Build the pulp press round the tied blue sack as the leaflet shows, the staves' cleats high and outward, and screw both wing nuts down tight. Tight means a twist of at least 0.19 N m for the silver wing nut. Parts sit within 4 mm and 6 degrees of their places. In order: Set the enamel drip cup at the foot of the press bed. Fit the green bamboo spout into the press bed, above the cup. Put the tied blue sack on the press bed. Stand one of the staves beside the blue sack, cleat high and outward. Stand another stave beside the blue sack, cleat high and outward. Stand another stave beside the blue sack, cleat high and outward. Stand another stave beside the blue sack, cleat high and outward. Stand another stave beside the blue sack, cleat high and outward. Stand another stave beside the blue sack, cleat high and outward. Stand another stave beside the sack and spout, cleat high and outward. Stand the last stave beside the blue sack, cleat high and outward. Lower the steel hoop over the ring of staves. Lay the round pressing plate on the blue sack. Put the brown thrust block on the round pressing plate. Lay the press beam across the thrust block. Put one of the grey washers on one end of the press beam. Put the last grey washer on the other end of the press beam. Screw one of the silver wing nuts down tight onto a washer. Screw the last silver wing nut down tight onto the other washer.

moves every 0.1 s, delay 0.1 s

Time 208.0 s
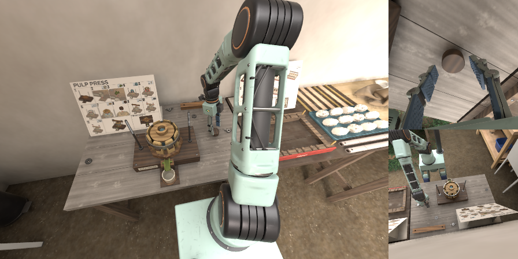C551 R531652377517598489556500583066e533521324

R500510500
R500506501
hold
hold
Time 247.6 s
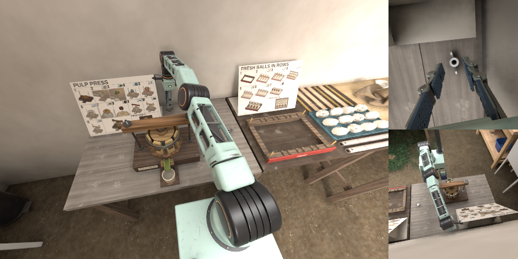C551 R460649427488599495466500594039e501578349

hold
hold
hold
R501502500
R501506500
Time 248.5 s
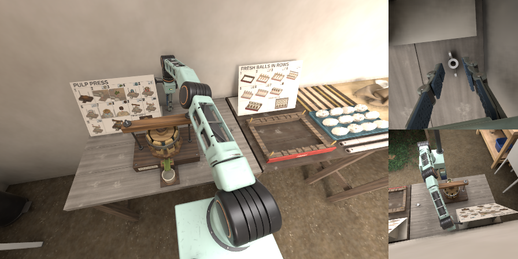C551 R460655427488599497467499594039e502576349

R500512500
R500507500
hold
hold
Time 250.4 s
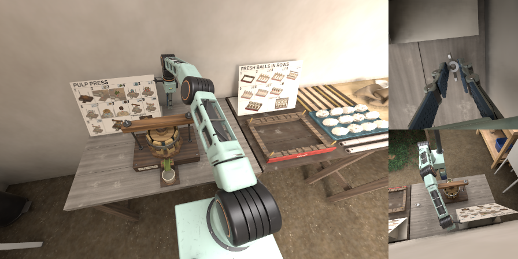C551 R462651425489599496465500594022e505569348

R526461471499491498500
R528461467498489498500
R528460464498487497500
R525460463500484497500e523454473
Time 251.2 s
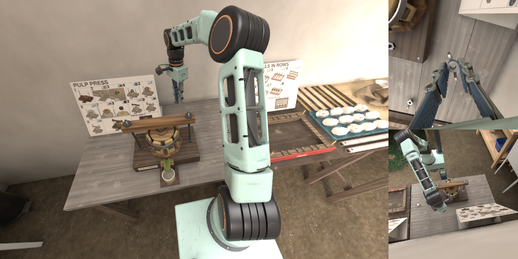C551 R481617398498600496433502574022e524524327

R509458458499482499500
R511459457497484501500
R515461455496485502500
R517466455496487502500
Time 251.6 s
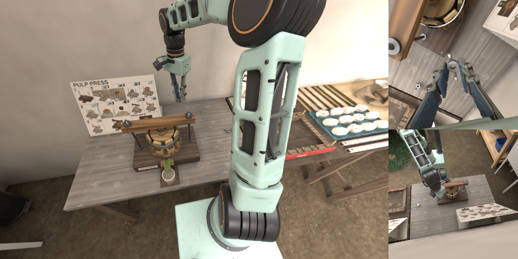C551 R485601382500600497417502556022e529509308

R517472456495488503500
R516482461495489503500
R514493469496491503500
R508504480497494502500
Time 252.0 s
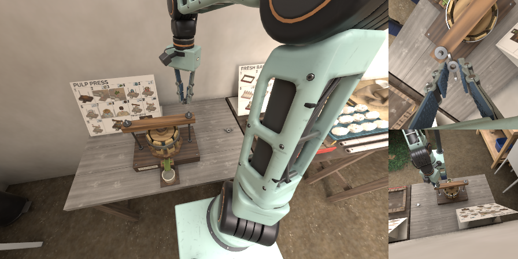C551 R493587361497600492407500538022e531501288

R504510489
R502511496498499500500
R500507500
R500504501
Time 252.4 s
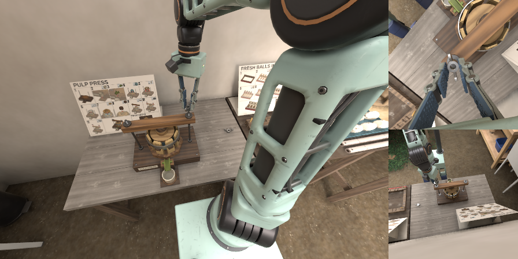C551 R496590355496599489405500532022e531500284

R500501500
hold
hold
hold
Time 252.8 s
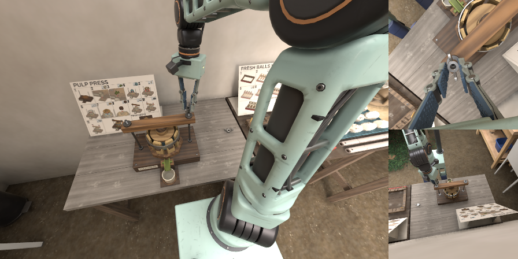C551 R496591355496599488405500532022e531500284

hold
Re494499497
hold
Re492499496
hold
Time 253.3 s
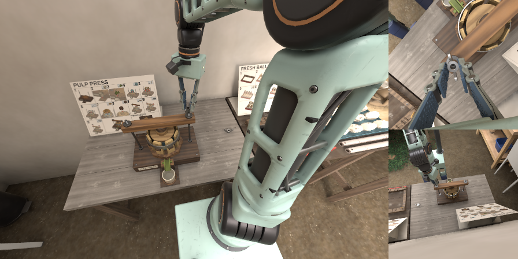C551 R496591355496599488405500532022e529500284

Re493499497
hold
Re493500497
hold
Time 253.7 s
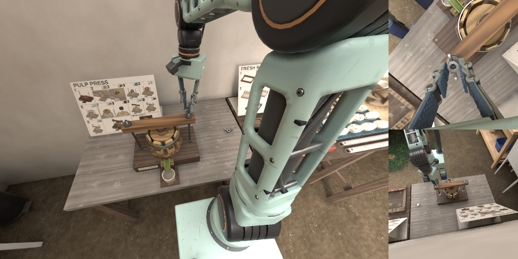C551 R496591355496599488405500532022e526500283

Re494500497
hold
Re494500497
hold
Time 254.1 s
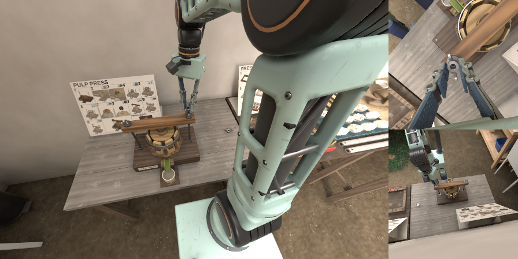C551 R496591355496599488405500532022e524500282

Re493500497
hold
Re493500497
hold
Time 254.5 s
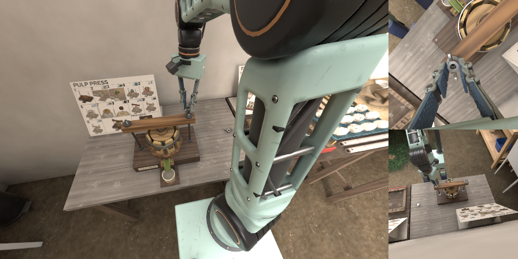C551 R496591355496599488405500532022e521500281

Re492500497
hold
hold
R501502501
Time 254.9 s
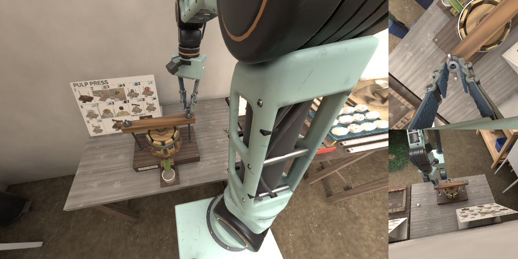C551 R496591355496599488405500532022e518500280

R501504501
R500505500501500501500
R500506500
R500507500e495501501
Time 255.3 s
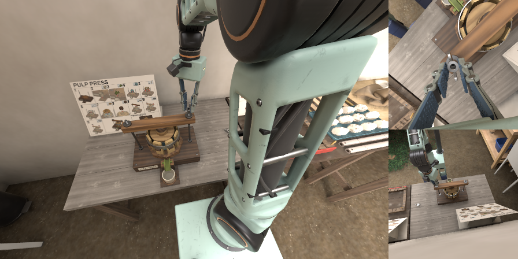C551 R496593355496599489405499532022e519500281

R500509500
R500507500500502499500
R500503500500507500500
R500501500500515500500
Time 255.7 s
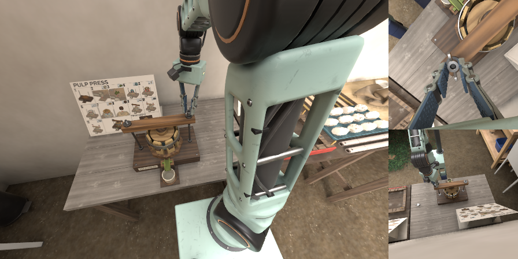C551 R496596355496599489406500534022e517501281

R500501500500527500500
R500501500501535500500
R500501500500538500500
R500501500500539501500
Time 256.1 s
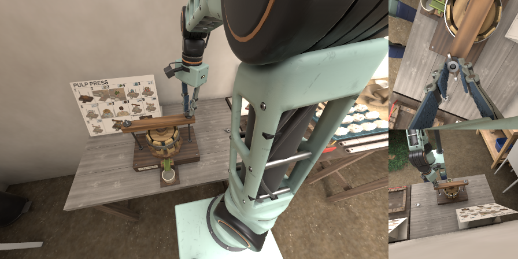C551 R496596355491599492429499570022e519500279

R500501500500539501500
R500501499500539500500
R500501499500539500500
R500501499500539500500
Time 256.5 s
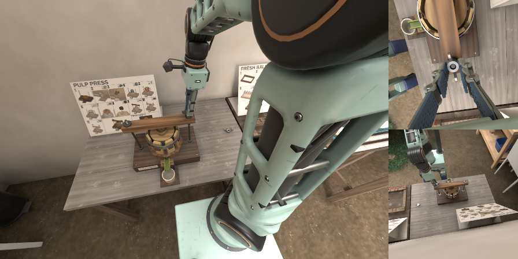C551 R496596355488599499480499598022e524499275

R499501499500539500500
R499501499500539500500
R499501499500539501500
R499501500500539501500
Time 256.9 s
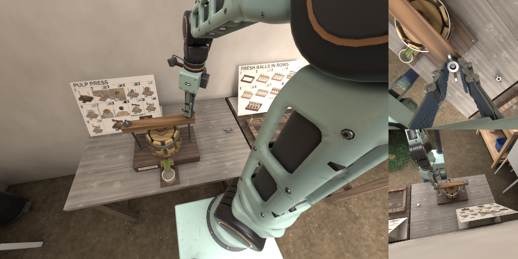C551 R496596354490599506538498593022e528498271

R499501500500539500500
R499501500500539500500
R499501500500538501500
R499501500500539501500
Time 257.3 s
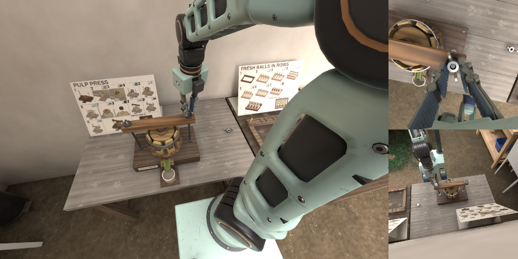C551 R496596354495599512583498556022e531498269

R498501500500539501500
R498501500500539501500
R498501500500539501500
R499501501500539501500
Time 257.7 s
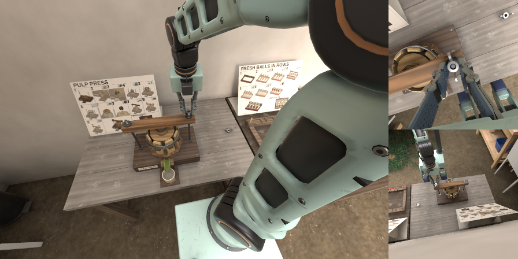C551 R495596354501599513600498501022e530498269

R499501501500539501500
R499501501500537501500
R499501501500530501500
R499501501500520500500
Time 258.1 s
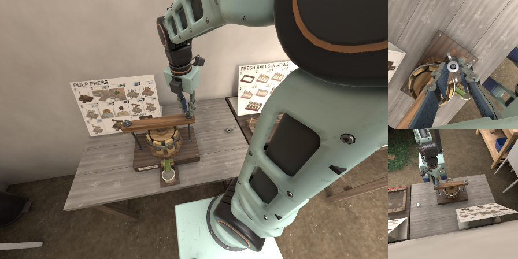C551 R495596354508599511585499448022e526498271

R499501501500510500500
hold
hold
R500501500500500500514
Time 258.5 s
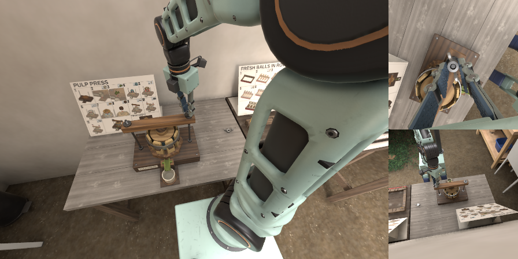C551 R495596354509599509578499437022e524499273

R500501500500500501510
R500501500
R500500500
R500499500499500501500
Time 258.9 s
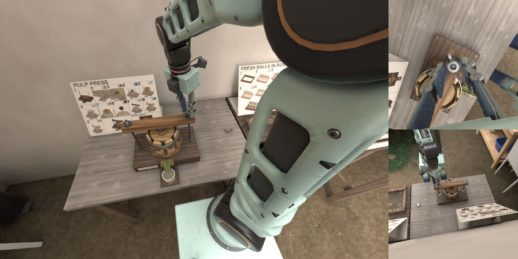C551 R495596354508599510578499437032e525499272

R501494501494500505500
R502488503491499508500
R498486506494499506500
R494488505498500502500
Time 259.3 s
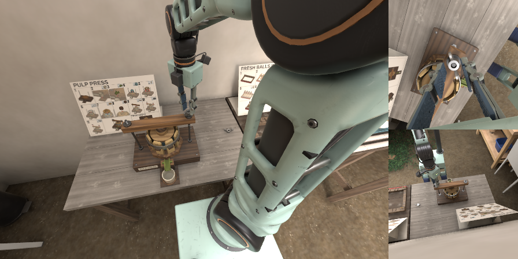C551 R495593355501600501578500438032e524499274

R495493503e493501501
Re494500499
hold
R496501502500499500468
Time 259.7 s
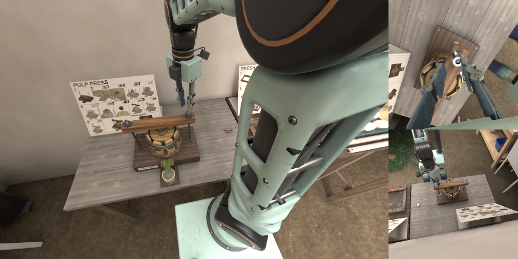C551 R494591356500600500578500437032e521499275

R486501506500497500500
R485504511500495500500
R493508515500493500500
R510508515500492500500
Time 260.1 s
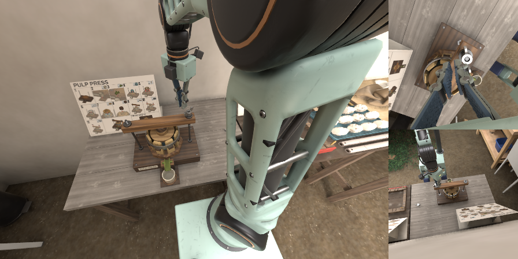C551 R489592359500600500581500442001e517500278

R528505511501491500500
R536502499501491500500
R534501483500491500500
R522500469500491500500
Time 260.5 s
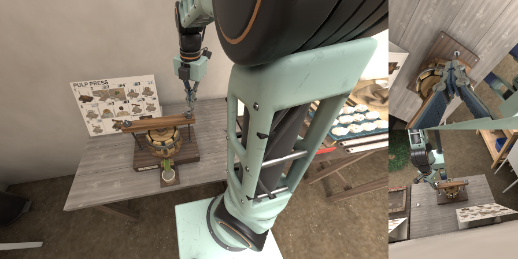C551 R500594362500600501588500453000e517500279

R505500461500490500500
R485500465500490500500
R469500477499491499500
R462500495499490499500
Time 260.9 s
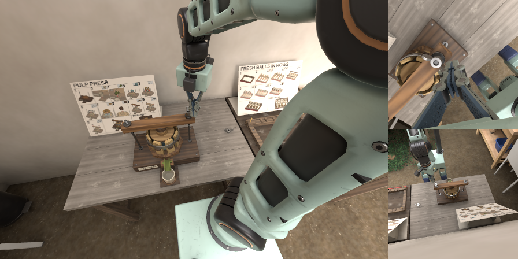C551 R501594349500600501594501465000e531498269

R463500513499490500500
R474501528499490501500
R491501538500491501500e463507524
R511501537500491501500
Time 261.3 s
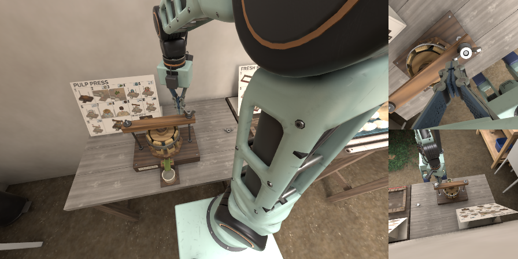C551 R487594354501600500598499481000e521499275

R528500528501490500500
R538500510501491500500
R538500490501491500500
R528500475501490500500
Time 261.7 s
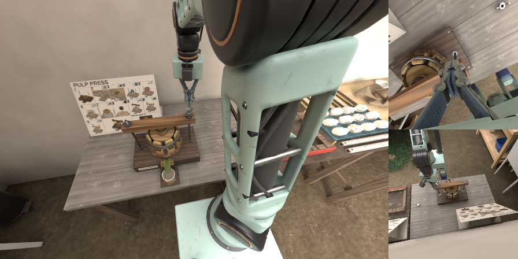C551 R497594363500600500600500493000e516501280

R512500464500490500500
R493500463500490499500
R476500470500491499500
R465500487500491500500
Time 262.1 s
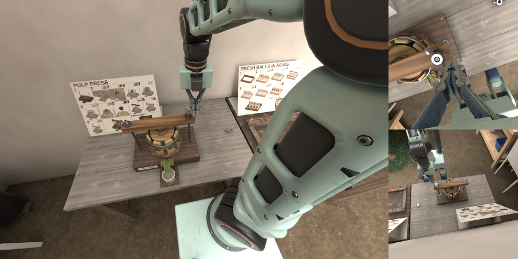C551 R503594350500600501600500508000e530498270

R461500505499490500500
R468500522499490500500
R483501535499491500500
R503501538500491501500
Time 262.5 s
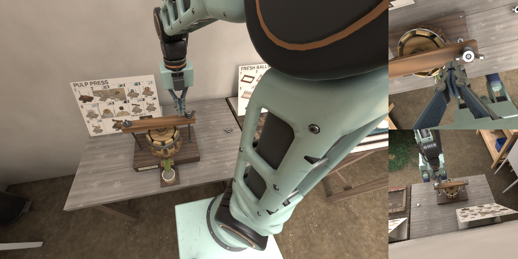C551 R487594352501600500597499524000e523499274

R521501532500490501500
R534500517501491500500
R540500501501491500500
R533500482501490500500
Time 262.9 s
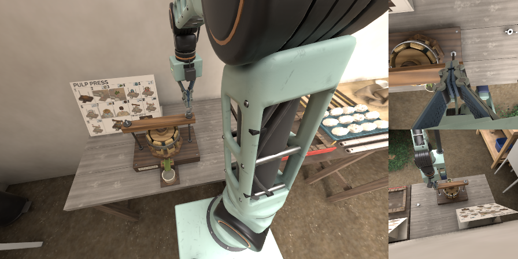C551 R495595363500600500593500536000e516501281

R521500467501490500500
R503500462500490499500
R483500465499491499500
R468500478499491499500
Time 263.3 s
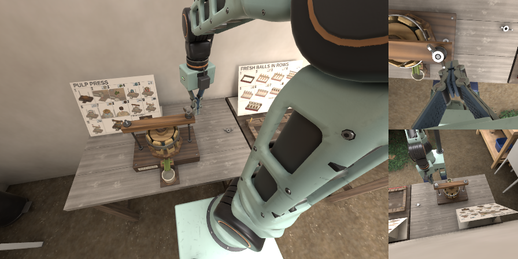C551 R503595350500600501586500551000e528498271

R461500495499490499500
R465500515499490500500
R476501531499491501500
R494501537500491501500
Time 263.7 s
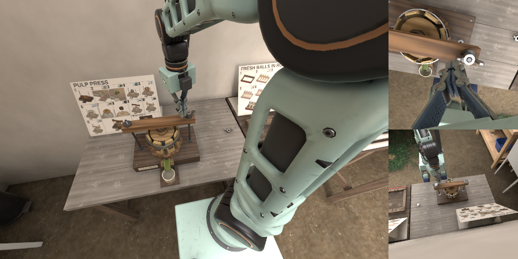C551 R488595351501600500578499563000e524499273

R514501535500491501500
R529500525501490501500
R538500509501490500500
R536500489501491500500
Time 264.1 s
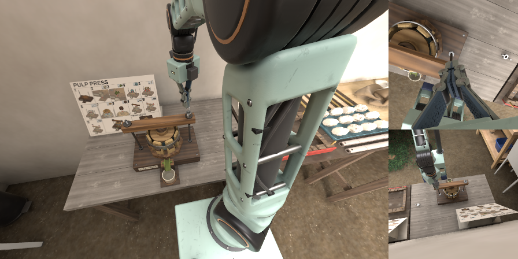C551 R495595363500600500568500573000e516501281

R528500472500491500500
R516496473500491500500
R505490489500491499500
R493488501500492499500
